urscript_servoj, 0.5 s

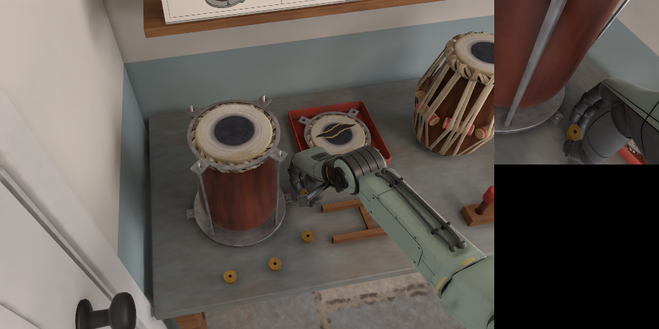R joints -25 3 77 -2 -43 3, 542 227 27, 0 0 -100, 92 38 0, 31, tips 19 31 148, 30 81 150, 8 81 150, -14 48 80. Torso joints 760. Base. Camera 32 329 795, 61 4 -79, 2 -100 -3
servoj([-0.4305, 0.0587, 1.3445, -0.0385, -0.7589, 0.0579])
rq_move(187)
set_thumb([0.019, 0.031, 0.148])
set_index([0.030, 0.081, 0.150])
set_middle([0.008, 0.081, 0.150])
set_ring([-0.014, 0.048, 0.080])
set_torso([0.760])
set_base([0.000, 0.000, 0.0000])

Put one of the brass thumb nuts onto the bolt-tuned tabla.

servoj([-0.4307, 0.0579, 1.3427, -0.0394, -0.7553, 0.0587])
rq_move(206)
set_thumb([0.019, 0.035, 0.148])
set_index([0.030, 0.077, 0.150])
set_middle([0.008, 0.077, 0.150])
set_base([0.000, 0.000, 0.0002])
